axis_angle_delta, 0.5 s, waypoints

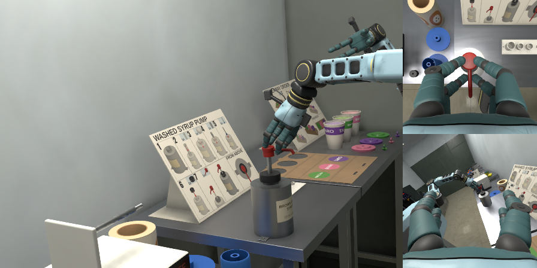R 426 -61 1256, -13 99 -7, 90 8 -44, 112, tips 19 -66 131, 19 66 131, -19 66 131, -19 -66 131. L 360 463 1045, 51 11 -85, 20 -98 0, 12, tips 19 13 131, 19 -15 131, -19 -10 129, -19 11 130. Base. Camera -474 1536 1389, 70 -68 -21, -71 -70 -9

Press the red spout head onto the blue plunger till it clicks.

right position: 0.0 -0.1 0.0; rotation: 0.64 -0.76 0.09 0.1
left position: 0.0 0.0 0.4; rotation: 0.97 -0.17 0.15 0.2; gripper: 4.8; thumb: 0.0 2.5 0.1; index: 0.0 -2.2 0.0; middle: 0.0 -2.8 0.3; ring: 0.0 2.7 0.2
base: 0.0 0.0 0.0
